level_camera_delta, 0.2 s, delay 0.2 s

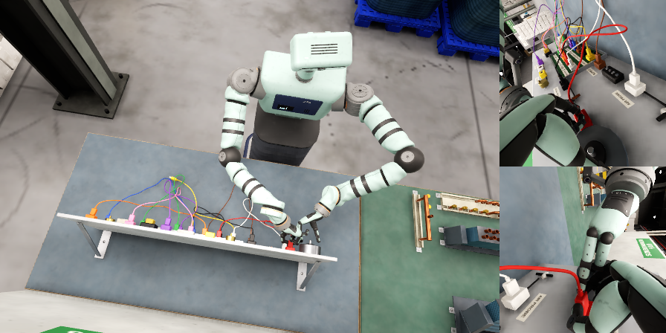R 224 1096 93, -6 79 -61, 99 -2 -13, 6, tips 14 26 91, 15 51 92, 5 38 52. L 284 1089 111, -3 34 -94, 100 0 -3, 63, tips 13 11 103, 14 -92 103, 5 -37 63. Base. Camera 1290, 6 93 35, 100 -6 0

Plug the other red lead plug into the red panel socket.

R499500498500500500501t500499500i500501500m500500500 L509493527500496500497t500500500i496506502m499500500 B500500500
